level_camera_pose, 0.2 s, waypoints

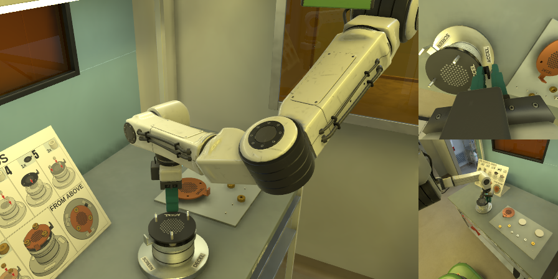R -90 580 800, -1 100 1, -8 -1 100, 16. Base. Camera 688, 0 45 89, 100 0 0
R478645450499600501492499600016 B500500500

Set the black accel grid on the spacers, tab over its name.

R478645450499600501492499600018
